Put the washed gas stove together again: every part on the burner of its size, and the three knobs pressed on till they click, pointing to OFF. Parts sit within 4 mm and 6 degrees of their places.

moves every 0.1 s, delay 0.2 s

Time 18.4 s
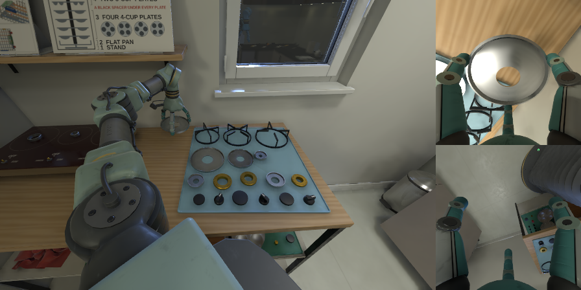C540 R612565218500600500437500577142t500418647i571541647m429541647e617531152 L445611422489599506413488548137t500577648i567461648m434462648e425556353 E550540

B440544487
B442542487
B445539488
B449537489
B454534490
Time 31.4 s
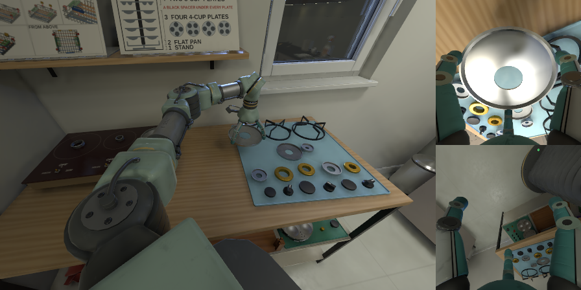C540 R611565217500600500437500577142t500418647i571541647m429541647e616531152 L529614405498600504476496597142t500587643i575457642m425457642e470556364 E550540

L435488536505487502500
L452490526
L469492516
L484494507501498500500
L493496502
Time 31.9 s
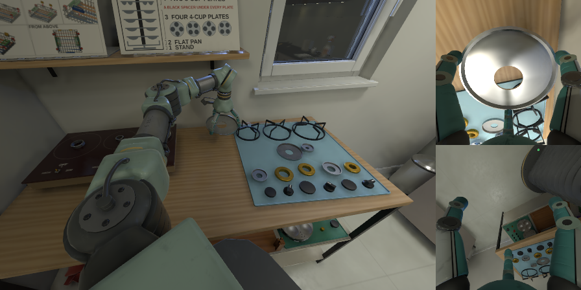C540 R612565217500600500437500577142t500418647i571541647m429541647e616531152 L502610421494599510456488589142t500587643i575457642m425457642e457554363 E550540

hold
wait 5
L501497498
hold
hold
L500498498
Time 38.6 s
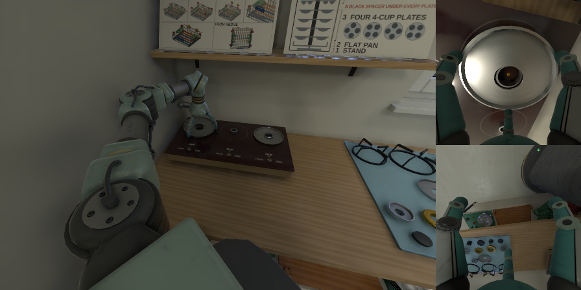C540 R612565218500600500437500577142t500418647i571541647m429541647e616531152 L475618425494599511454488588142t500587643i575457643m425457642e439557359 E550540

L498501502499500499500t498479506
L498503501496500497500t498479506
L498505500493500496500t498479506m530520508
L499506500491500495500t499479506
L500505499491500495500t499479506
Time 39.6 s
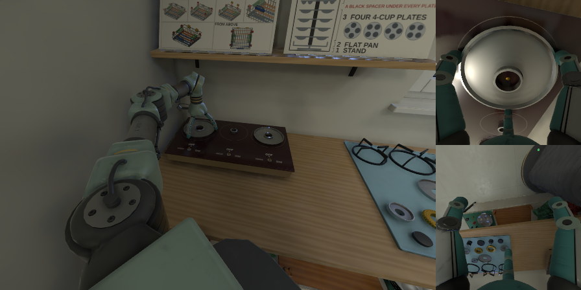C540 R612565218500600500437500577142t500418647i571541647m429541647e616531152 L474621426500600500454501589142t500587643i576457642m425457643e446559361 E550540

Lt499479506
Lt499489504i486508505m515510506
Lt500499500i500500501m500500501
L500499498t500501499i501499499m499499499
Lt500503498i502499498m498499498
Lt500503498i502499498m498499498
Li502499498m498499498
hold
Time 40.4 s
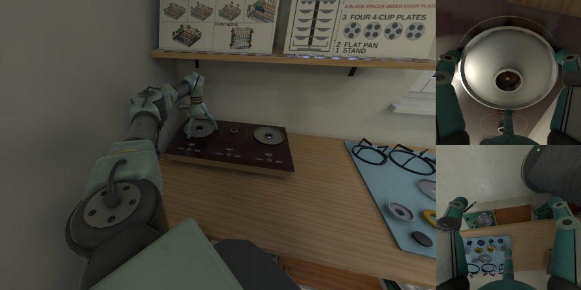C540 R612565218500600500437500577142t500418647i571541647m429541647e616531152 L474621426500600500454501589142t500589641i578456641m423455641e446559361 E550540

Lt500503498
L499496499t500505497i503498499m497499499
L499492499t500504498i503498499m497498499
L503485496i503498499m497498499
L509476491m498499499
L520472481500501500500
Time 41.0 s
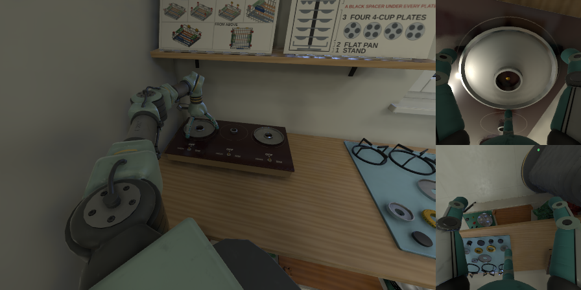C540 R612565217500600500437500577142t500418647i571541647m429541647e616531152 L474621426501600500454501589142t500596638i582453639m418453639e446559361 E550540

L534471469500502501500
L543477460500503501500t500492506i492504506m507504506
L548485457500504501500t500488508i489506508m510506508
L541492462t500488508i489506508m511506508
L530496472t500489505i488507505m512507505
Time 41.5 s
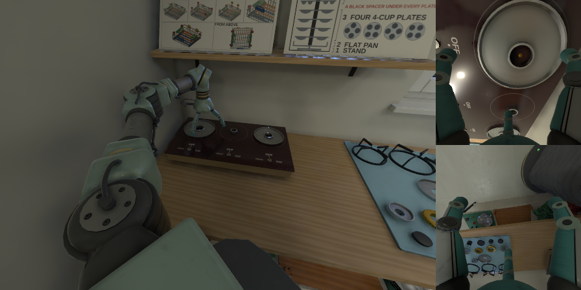C540 R612565217500600500437500577142t500418647i571541647m429541647e616531152 L484612418500600500456500590142t500592640i580454641m419454640e443555361 E550540

L517498483t500492502i488507502m513507502
Lt500493500i489506500
Lt500496500i491505500m510506500
Lt500496500i491505500m510506500
Lt500491500i490506500m510506500
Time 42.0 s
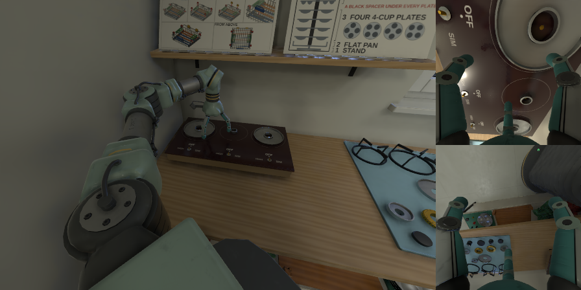C540 R612565218500600500437500577142t500418647i571541647m429541647e616531152 L493611409499600500458500591131t500577647i562464647m437464647e443555361 E550540

Lt500490500i490505500m510506500
Lt500490500i491505500m508505500
Lt500492500i496502500m504502500 B501499499
Lt500492500i497502500m503502500 B505495494
Lt500491500 B513487484
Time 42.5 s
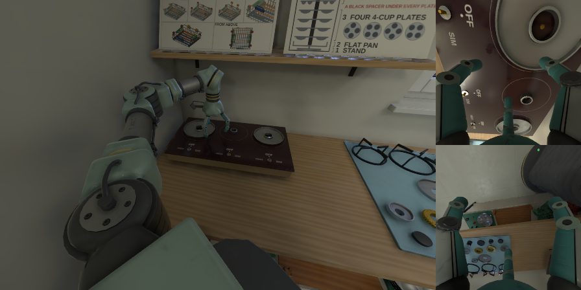C540 R612565218500600500437500577142t500418647i571541647m429541647e616531152 L494611409500600500458500591102t500565647i549472647m451472647e443555361 E550540

Lt500501500i496503500m504502500 B523476471
Lt500492500i485509498m515509498 B531465460
Lt500497500i499500500m501500500 B538457451
Lt500489499i492505499m508505499 B543451444
Lt500500499i508496501m492495501 B546449440
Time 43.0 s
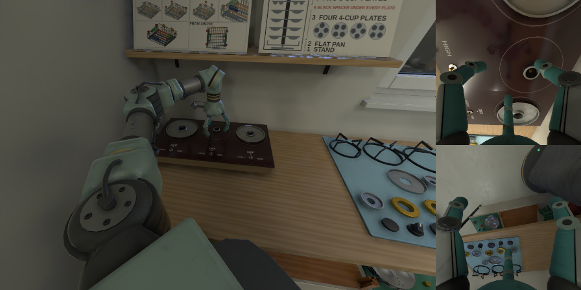C540 R613565217500600500437500577142t500418647i571541647m429541647e617531153 L495611409500600500458501591083t500556647i540477646m460477646e441555359 E551540

Lt500501500m494497500 B545448440
Li507496500 B543451444
L496498498 B538456449
B533464457
B525473467
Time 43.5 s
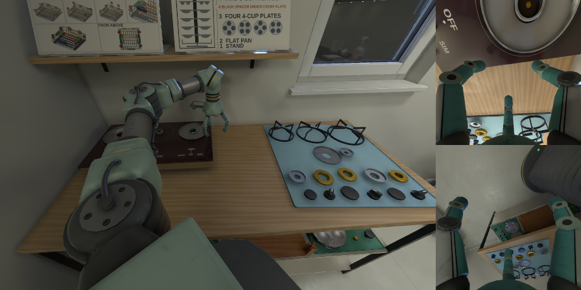C540 R611565217500600500437500577142t500418647i571541647m429541647e613531154 L493611409499600500458500591090t500554647i546474647m454474647e436555359 E550540

B516483480
B507493491
B507497493
B515497487
B526493477
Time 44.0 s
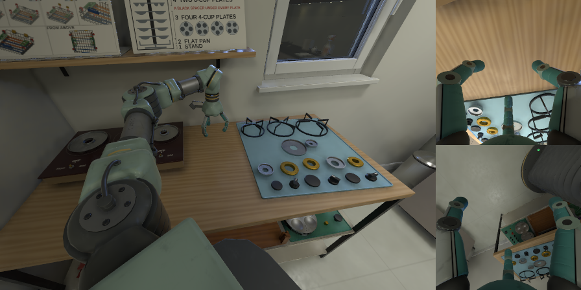C540 R610565217499600500437500577142t500418647i571541647m429541647e614531152 L492610409499600500458500591092t500554647i547473646m453473646e440555361 E550540

B536489468
B544486460
B551484455
B555483451
B556482449
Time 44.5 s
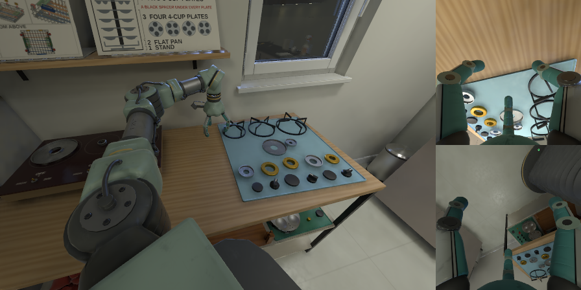C540 R613565218500600500437500577142t500418647i571541647m429541647e616531153 L495611409500600500458500591092t500554647i547473646m453473646e439555359 E550540

B555482449
B553483451
B550484455
B544486460
R499499498 B536489467
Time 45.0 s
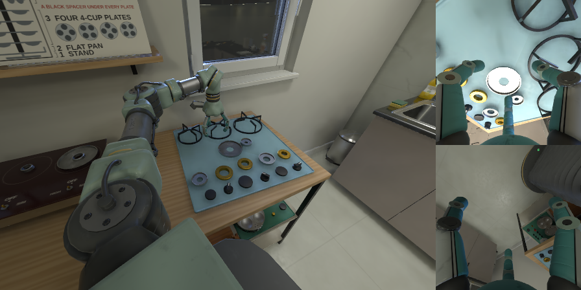C540 R611565217500600500437500577142t500418647i571541647m429541647e615531152 L494611409500600500458500591092t500554647i547473646m453473646e438555358 E550540

B526492475
B516495485
hold
hold
hold
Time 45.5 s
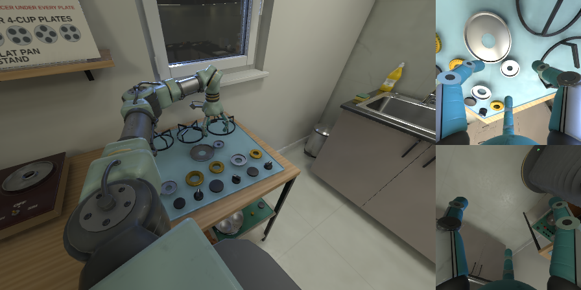C540 R611565217500600500436500577142t500418647i571541647m429541647e614531151 L493611409499600500458500591092t500554647i547473646m453473646e440555359 E550540

hold
hold
hold
hold
hold
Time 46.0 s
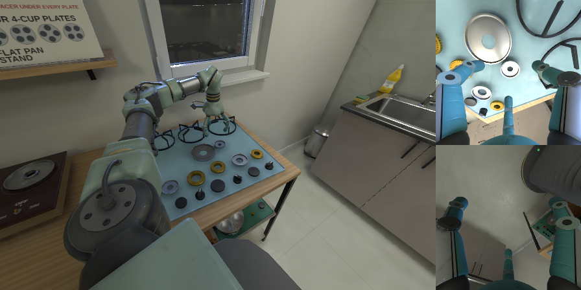C540 R612565218500600500437500577142t500418647i571541647m429541647e617531152 L494611409500600500458500591092t500554647i547473646m453473646e443555361 E550540

hold
hold
hold
hold
L507502492
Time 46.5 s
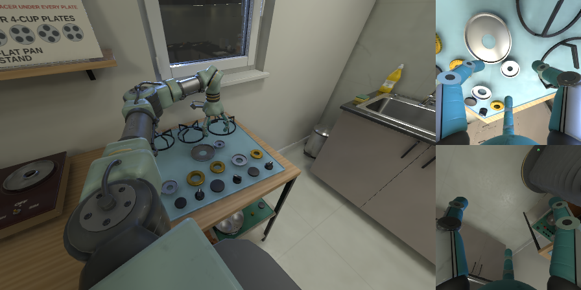C540 R612565217500600500437500577142t500418647i571541647m429541647e616531152 L494611409500600500458500591092t500554647i547473646m453473646e443555361 E550540

L515506484
L530512469
L543518456
L553523447
L556525444
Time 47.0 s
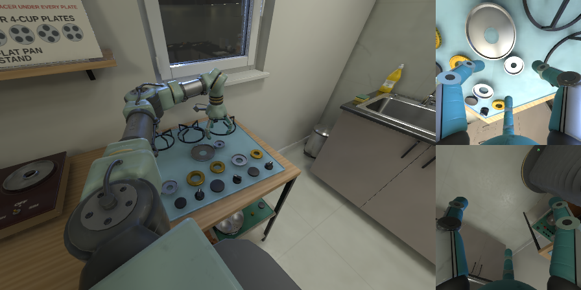C540 R612565218500600500437500577142t500418647i571541647m429541647e616531152 L499613405500600500458500591092t500554647i547473646m453473646e443556361 E550540

L553523448
L546520454
L535515464
L525511473
L516506483
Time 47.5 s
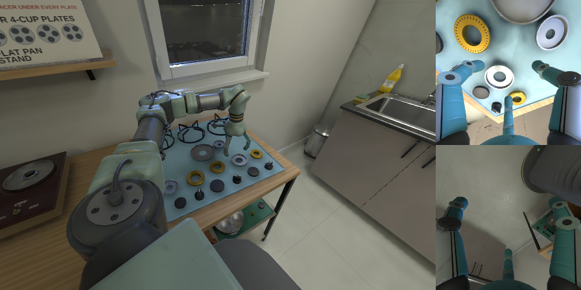C540 R612565218500600500437500577142t500418647i571541647m429541647e616531152 L518622386499600500458500591092t500554647i547473646m453473646e451561362 E550540

L509503490
hold
hold
L500499498
hold
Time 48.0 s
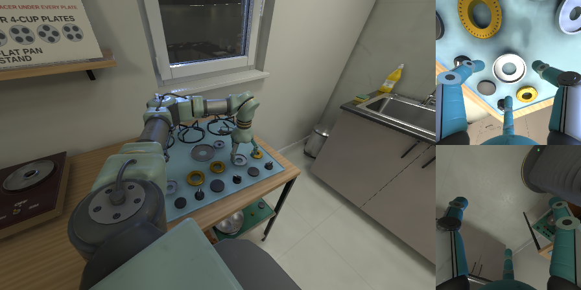C540 R612565217500600500437500577142t500418647i571541647m429541647e616531152 L524625380499600500458500591092t500554647i547473646m453473646e455563363 E550540

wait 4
L499499500
hold
hold
hold
L498502500
L498507501500499499500
L498514501
L498521501
L499523501
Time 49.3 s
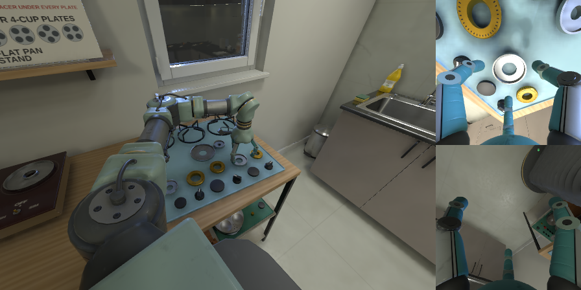C540 R612565217500600500437500577142t500418647i571541647m429541647e616531152 L524625381500600500458500591092t500554647i547473646m453473646e455564363 E550540

L499522501t500496500i496502500m504502500
L499516500i495502500m505502500
L499510500t500495500
L499505499i496502500m504502500
Lt500491499i489507499m511507499
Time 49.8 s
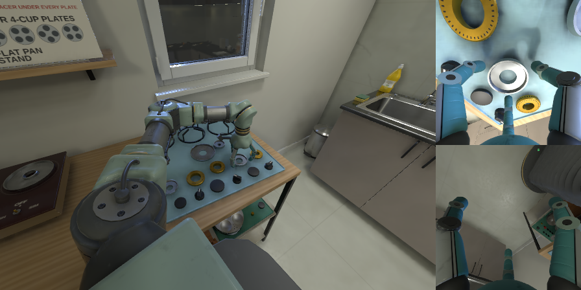C540 R612565217500600500437500577142t500418647i571541647m429541647e616531152 L523633381500600500457501590086t500551647i545474646m456475646e455567362 E550540

Lt500499500i500501500m500501500
Lt500497500i498501500m502502500
Lt500497500i496502500m504502500
Lt500489498i486508497m514508497
Lt500482496i478513494m522512494
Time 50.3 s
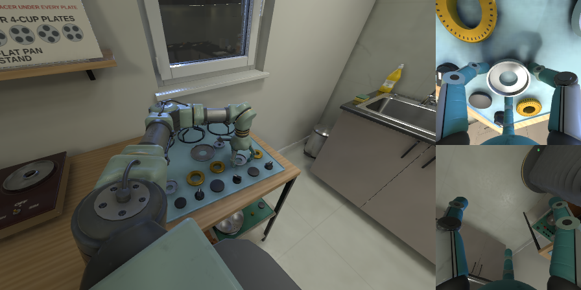C540 R612565217500600500437500577142t500418647i571541647m429541647e616531152 L523635381500600500457500590075t500546647i540478646m460478646e455568362 E550540

Lt500481496i476513493m524513493
hold
Lt500482496
hold
hold
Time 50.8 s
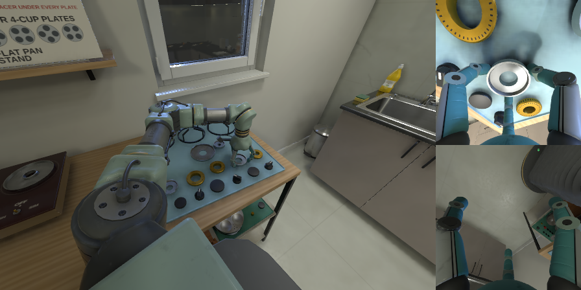C540 R612565217500600500437500577142t500418647i571541647m429541647e616531152 L523635381500600500457500590069t500543646i537479646m463479646e455568362 E550540

L499495499
L498490500
L490480505
L479471511
L461465520501498501500i478514494
L445464528502495501500
L432467536503492502500
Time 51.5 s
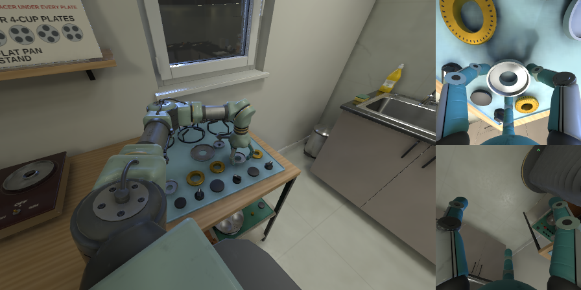C540 R612565217500600500437500577142t500418647i571541647m429541647e616531152 L521631382500600500457500590069t500543646i537478646m463479646e453566362 E550540

L424470540503489503500
L421474542504487504500
L420475542504485504500
L420477542505484504500
L419478542505485504500
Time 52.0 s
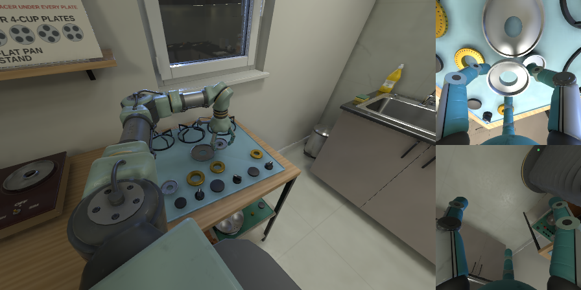C540 R612565217500600500437500577142t500418647i571541647m429541647e616531152 L498619396498600503448496586069t500543646i537479646m463479646e438560359 E550540

L419480541505486503500
L420482541505487503500
L427485537504490502500
L437487532503492502500
L454490523i478514493m522514494
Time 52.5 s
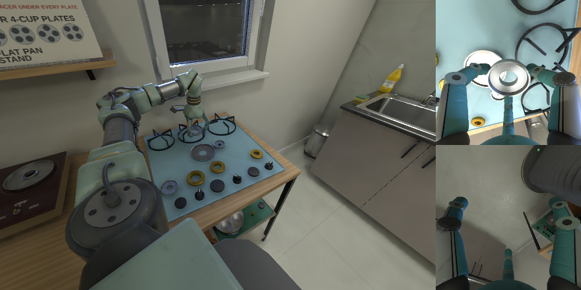C540 R612565218500600500437500577142t500418647i571541647m429541647e616531152 L468612412493599508433489574069t500543646i537479646m463479646e426557354 E550540

L470492514
L484495507
hold
hold
hold
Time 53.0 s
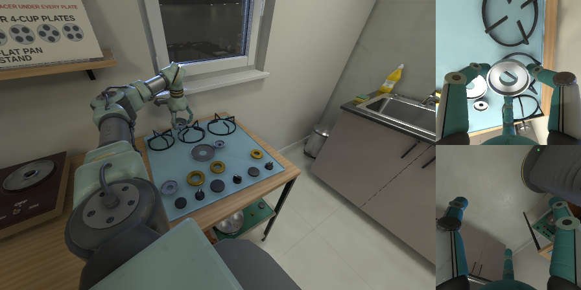C540 R612565218500600500437500577142t500418647i571541647m429541647e617531152 L450609421491599509429487569069t500543646i537479646m463479646e424556353 E550540

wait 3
L501498498
hold
hold
L501497498 B497501502
B488503508
B474506518
B460509527
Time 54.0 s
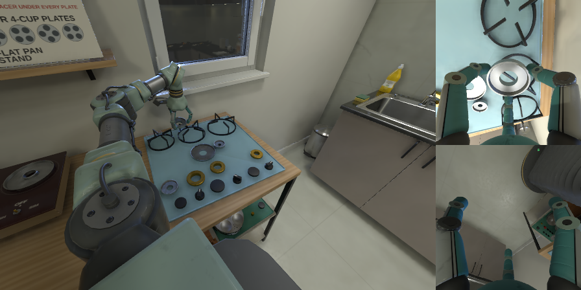C540 R612565218500600500437500577142t500418647i571541647m429541647e616531152 L450609422490599509429486569069t500543646i537479646m463479646e424556353 E550540

B448511535
L493498496 B439513540
B434514544
B433514545
B435513544
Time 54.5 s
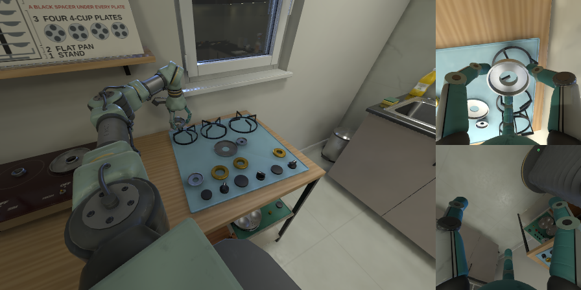C540 R611565217500600500436500577142t500418647i571541647m429541647e615531150 L449608421490599510428486568069t500543646i537479646m463479646e422556352 E550540

B441512541
B450511535
B461509527
B474506517
B488503509
